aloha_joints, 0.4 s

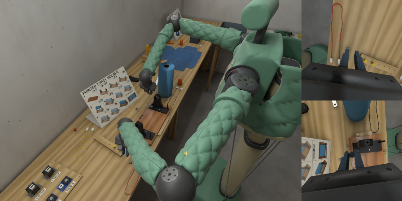R joints 94 17 -113 108 -96 90 -4, 640 27 172, 4 -38 -93, -99 -10 0, 17. L joints 98 82 -124 122 69 -74 -45, 553 533 121, 0 17 -99, 100 0 0, 17. Torso joints 849. Base. Camera 145 1041 1098, 32 -67 -67, -90 -43 -1
[1.714, 1.426, -2.167, 2.123, 1.197, -1.291, -0.781, 0.16, 1.636, 0.288, -1.971, 1.889, -1.668, 1.571, -0.063, 0.15, 0.849, 0.000, 0.000, 0.000]

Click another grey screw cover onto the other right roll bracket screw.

[1.713, 1.423, -2.168, 2.124, 1.196, -1.290, -0.778, 0.16, 1.552, 0.230, -2.007, 1.933, -1.703, 1.547, 0.145, 0.00, 0.850, 0.000, 0.000, 0.000]
